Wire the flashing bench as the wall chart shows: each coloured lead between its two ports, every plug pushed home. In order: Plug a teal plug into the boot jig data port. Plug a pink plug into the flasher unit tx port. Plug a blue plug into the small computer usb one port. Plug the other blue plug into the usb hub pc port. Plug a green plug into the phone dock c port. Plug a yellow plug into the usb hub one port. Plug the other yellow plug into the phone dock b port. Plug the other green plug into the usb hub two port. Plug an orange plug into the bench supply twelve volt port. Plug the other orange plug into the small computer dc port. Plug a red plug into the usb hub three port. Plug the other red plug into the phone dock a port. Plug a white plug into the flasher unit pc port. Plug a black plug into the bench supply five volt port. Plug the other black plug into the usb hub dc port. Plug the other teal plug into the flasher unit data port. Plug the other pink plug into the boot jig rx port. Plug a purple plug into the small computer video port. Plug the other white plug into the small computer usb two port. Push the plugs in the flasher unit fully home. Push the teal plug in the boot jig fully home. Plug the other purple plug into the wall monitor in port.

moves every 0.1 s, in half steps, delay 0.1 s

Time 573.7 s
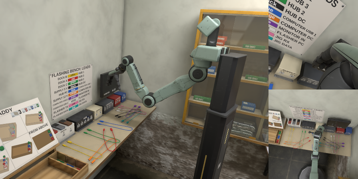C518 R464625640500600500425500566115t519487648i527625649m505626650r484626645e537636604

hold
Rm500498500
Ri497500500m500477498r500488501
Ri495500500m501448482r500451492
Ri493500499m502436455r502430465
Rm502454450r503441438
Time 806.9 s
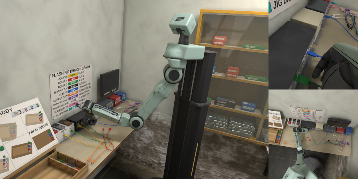C518 R417697599461592506547514587003t522540628i524573630m508552589r487548580e512659560

hold
hold
hold
hold
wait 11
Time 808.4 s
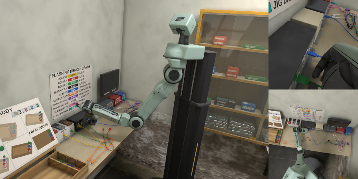C518 R417697599461592506547514587003t522540628i524573630m508552589r487548580e512659560

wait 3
Rt500497500i499502500
Rt500496500i499503500
hold
Ri500502500
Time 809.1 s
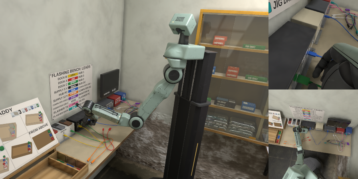C518 R417697599461592506547514587006t522538628i524575630m508552590r487548580e512659560

hold
hold
R500496500
R502484499
R507468496
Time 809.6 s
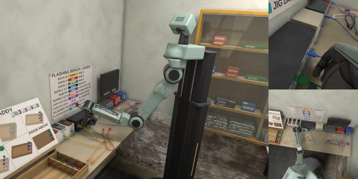C518 R417696599461592506547514587009t522536628i524577631m508552590r487548580e512659560

R520454490
R530454481500496500500
R526472461500478500500
R519492444502462499500
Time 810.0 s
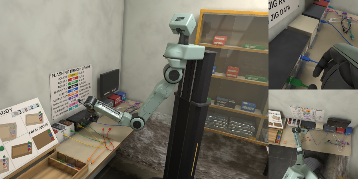C518 R422687596460592504544515589009t522536628i524577631m508552590r487548580e514660559

R515500437502456501500
R515502437502454501500
R517502437501454502500
R517502437501454502500
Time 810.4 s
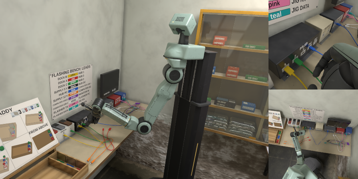C518 R425687582461592493512513598009t522536628i524577631m508552590r487548580e526666556

R515500437501454502500
R515500439501456502500
R515500439501456502500
R515502437499454502500
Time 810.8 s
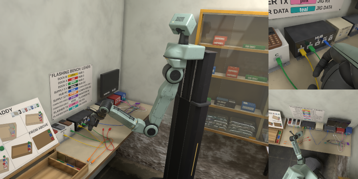C518 R429687567464591481478512597009t522536628i524577631m508552590r487548580e537669555

R515502437499454502500
R515500437499454502500
R513500438499454502500
R513500438499454502500
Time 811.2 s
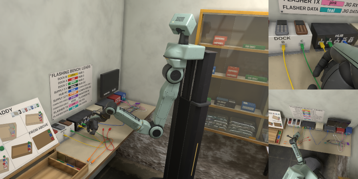C518 R433687553472591470445511583009t522536628i524577631m508552590r487548580e545671555

R513500438499456502500
R515502437499456502500
R513502438499454502500
R513502438497454503500
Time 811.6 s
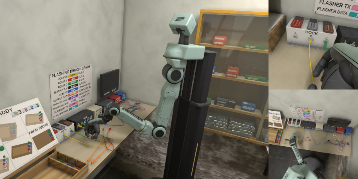C518 R437687539482591462420509560009t522536628i524577631m508552590r487548580e550672555

R513500438496454501500
R513504438498454501500
R511512440496454501500
R509526447496454501500
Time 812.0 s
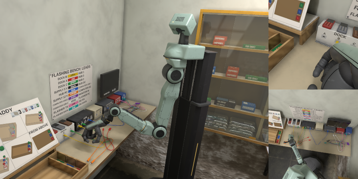C518 R441688525495590457405509529009t522536628i524577631m508552590r487548580e551672555

R505546469496456501500
R501554489496460501500
R498534499498476501500
R499510502
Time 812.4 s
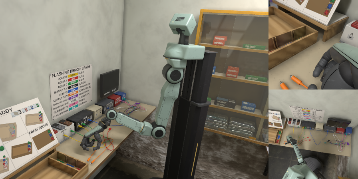C518 R443697519508590456400508498009t522536628i524577631m508552590r487548580e550672555

R501502502
hold
hold
hold
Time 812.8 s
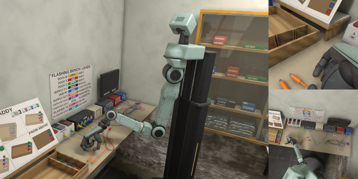C518 R443697519509590456400508497009t522536628i524577631m508552590r487548580e549672555

hold
R501502496
R499522477
R499542461
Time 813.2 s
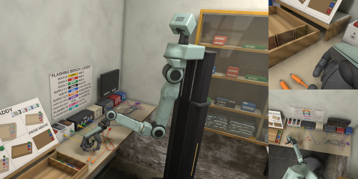C518 R442698518509590456400508497009t522536628i524577631m508552590r487548580e550672555

R500542471
R501532489
R500516500
hold
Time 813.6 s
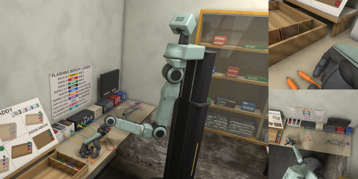C518 R442705513508590456400508497009t522536628i524576630m508552590r487548580e551672555

hold
R502506499
hold
Rt500501500i499500501
Rt501505500i500497501
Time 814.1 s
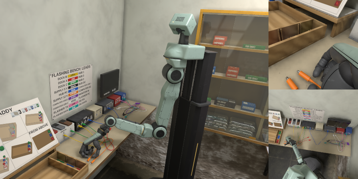C518 R442706513508590456400507497009t522536628i524576629m508552590r487548580e551672555

Rt500505500
Ri500496501
Ri500496501
Rt500501500i500496501
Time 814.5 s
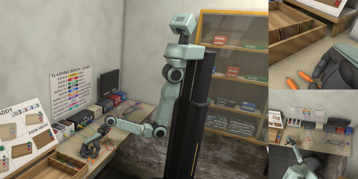C518 R442706513508590456400507497002t522541628i524572630m508552590r487548580e551672555

Rt500502500i500496501
Rt500503500i500496501
Rt500504500i500496501
Rt500504500i500496501
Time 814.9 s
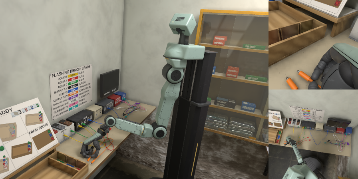C518 R442706513508590456400507497000t522544628i525566630m508552590r487548580e551672555

Rt500504500i500496500
Rt500504500i500501500
Rt500499500i500499500
Rt500502499i500497499m500500499r500500499
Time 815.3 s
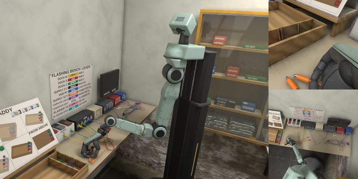C518 R443706513508590456400508497000t522546629i525565630m508552590r487548580e551672555

R500506500t501503498i501496498m500500496r500500497
Rr500500496
Rm500500496
Rm500500496r500500496
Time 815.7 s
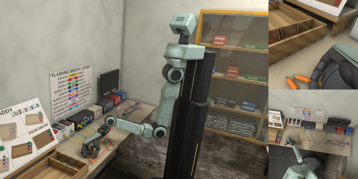C518 R442706513508590456400508497000t523546628i525564630m508552586r487548576e551672555

Rt500503499m500500496
hold
R500498500m500501498r500501498
R501488502
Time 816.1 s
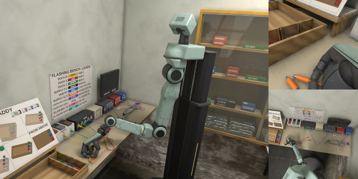C518 R443706513508590456400508497000t523546628i525564630m508552582r487548573e551672555

R504446526500508500500r500502499
R507402558500518500500t500502499i500497499m500500499r500501499
R511408580500532500500t500503499
R514440588500542500500m500500498r500500499
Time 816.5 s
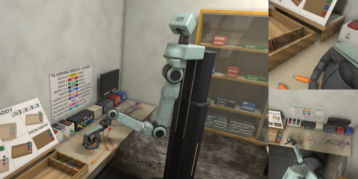C518 R443692521504590456400507507000t522546629i525564630m508553580r487550571e551672555

R515466592500546500500
R514480596501548502500i501496498
R513486600502550501500
R515488600502550499500m500500501
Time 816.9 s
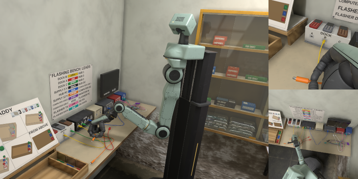C518 R445685542487589457409506540000t522546629i525564630m508553579r487550571e558672556

R517488597502548499500
R518490597502548501500t500504498
R525492597504550501500
R532494595504550499500
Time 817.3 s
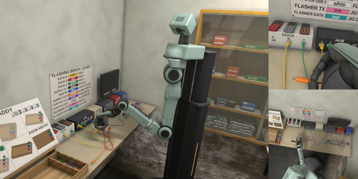C518 R448682564472589464429506570000t522546629i525563630m508553580r487550571e563673556

R538496593502550499500t501505498m500500499r500501499
R540496592502548501500t501505497i501495497m500500498r500501498
R540496592504550499500m500500497
R540496590504550499500r500501498
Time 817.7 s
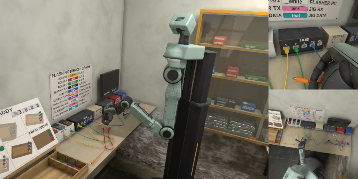C518 R455681584461589477459505591000t522546629i526563630m508553578r487551569e567672556

R540496590504550499500
R542498592504550499500m500501499
R540496592502550499500
R540496590502550499500
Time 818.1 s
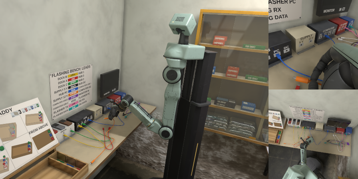C518 R463681605456590494495504600000t522545629i526563630m508554576r487552568e566673556

R540494590505550503500
R541494590506550507500
R545488587507550508500
R548478584507550508500
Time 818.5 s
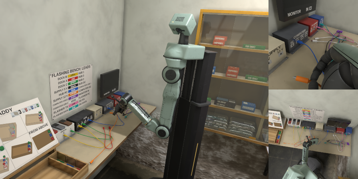C518 R471679625453588512531503595000t522545629i526563630m508554576r487552568e561673557

R551470579509550508500
R552464576508550506500
R553462574508550506500
R553460574510552505500
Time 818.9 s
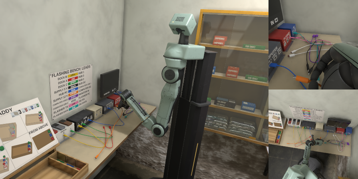C518 R482672644456584533562502578000t522546629i526563630m508554576r487552568e555672561

R553460574512552505500
R553458574512550505500
R554458576511544503500
R556458577511536503500
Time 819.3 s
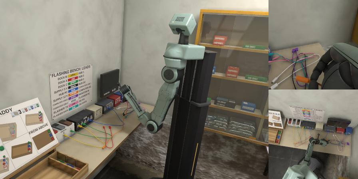C518 R493663661468578553586501551000t522546629i526563630m508554576r487552568e545670569

R560456582511524503500
R566452587511510503500
R568452588511502503500
R567452586513502502500
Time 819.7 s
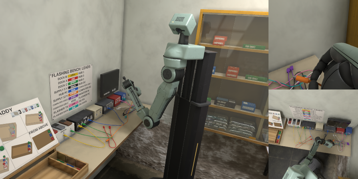C518 R506654680473574562592501539000t522546629i526563630m508554576r487552568e541668579

R566452587514502504500
R563454586512500505500
R544466558509500502500
R519486521
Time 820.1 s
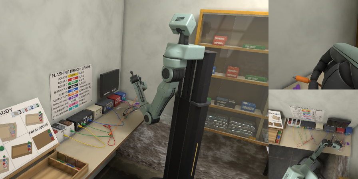C518 R519644698471568568592501539000t522546629i526563630m508554576r487552568e542665589

R502496501t500505498i500496498
Rt500503499i500497499
Ri500498499m500499502r500499502
Rm500499504r500498503
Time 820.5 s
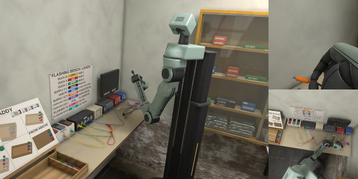C518 R520643699472567569592500538000t522546629i525563631m508554576r487552568e543665590

Rm500499504r500498503
Rm500499503r500499503
hold
Rm500500501
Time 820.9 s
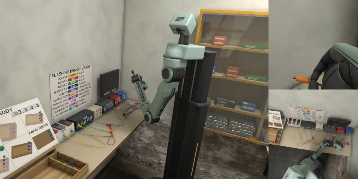C518 R520643699472567569592500538000t522546629i525564631m508553580r487550572e543665590

Rm500500501
hold
hold
hold
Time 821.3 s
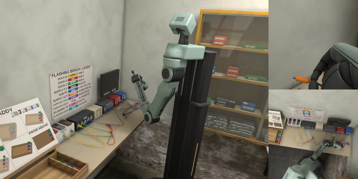C518 R520643700472567569592500538000t522546629i525564631m508552581r487550572e543665590

hold
hold
hold
hold
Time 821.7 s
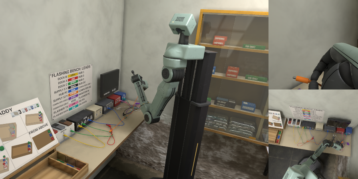C518 R520643700472567569592500538000t522546629i525564631m508552581r487550572e543665590

hold
hold
hold
hold
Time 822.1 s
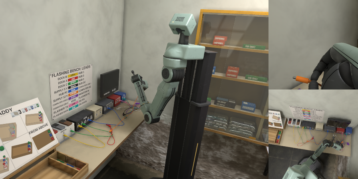C518 R520643700472567569592500538000t522546629i525564631m508552581r487550572e543665590

hold
hold
hold
hold
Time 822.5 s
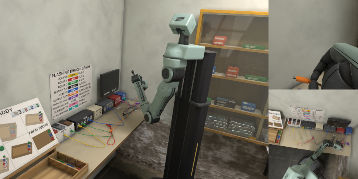C518 R520643700472567569592500538000t522546629i525564631m508552581r487550572e543665590

hold
hold
hold
hold
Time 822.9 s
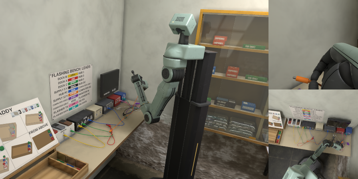C518 R520643700472567569592500538000t522546629i525564631m508552581r487550572e543665590

hold
hold
hold
hold
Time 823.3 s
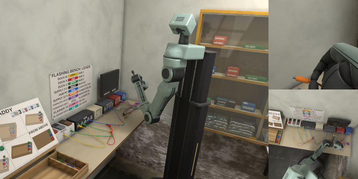C518 R520643700472567569592500538000t522546629i525564631m508552581r487550572e543665590

hold
hold
hold
hold
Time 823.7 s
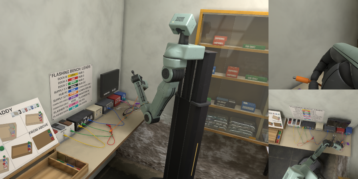C518 R520643700472567569592500538000t522546629i525564630m508552581r487550572e543665590

hold
hold
hold
hold
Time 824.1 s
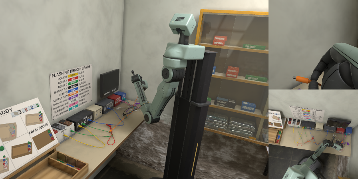C518 R520643700472567569592500538000t522546629i525564630m508552581r487550572e543665590

hold
hold
hold
hold
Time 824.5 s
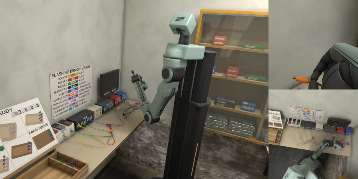C518 R520643700472567569592500538000t522546629i525564630m508552581r487550572e543665590

hold
hold
hold
R519498513500504500500
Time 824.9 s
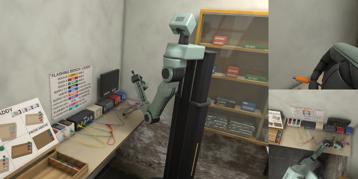C518 R520643700472567569592500538000t522546629i525564630m508552581r487550572e543665590

R537498526500506500500
R547498532500506500500
R547498532500506500500
R545496531500508500500
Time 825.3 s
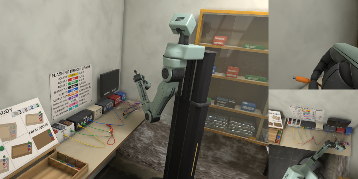C518 R528643705474567570594500535000t522546629i525564630m508552581r487550572e544664593

R542496529500508500500
R545496531500508500500
R542496529500506500500
R526498517
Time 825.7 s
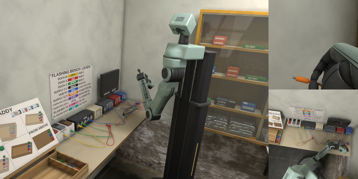C518 R538642713478567571596500529000t522546629i525564630m508552581r487550572e546662598

R509498503502502499500
R499500498
hold
hold
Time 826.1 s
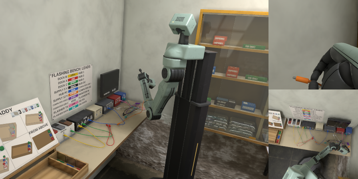C518 R540642714479567572596500528000t522546629i525564630m508552581r487550572e547662599

hold
hold
hold
hold
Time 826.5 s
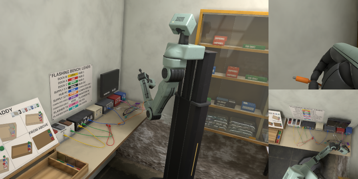C518 R540642714479567572596500528000t522546629i525564630m508552581r487550572e547662599

hold
hold
R462486472496492499500
R425472443493484498500
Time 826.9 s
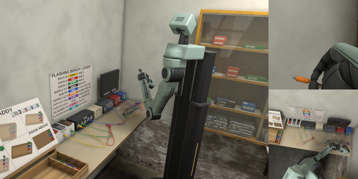C518 R539642713479567571596500529000t522546629i525564630m508552581r487550572e547662599

R410466431493480498500
R410466431493480498500
R412466435491480497500i501497499
R412470435491480497500m500500499r500500499
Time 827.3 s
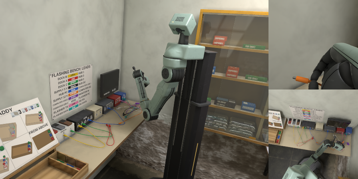C518 R520635698470571564591500542000t522546629i525564630m508552581r487550572e540662596

R409476433493480498500t501504498
R409486431493478498500i500497498m500501498r500501498
R411508433493478496500
R414530434493480496500
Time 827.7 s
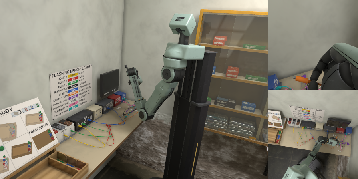C518 R500631682464575556583499555000t522546629i525563631m508553580r487550571e532660593

R416546435493480496500m500500499
R418552437493478496500
R421554438493478496500
R421556438493480496500
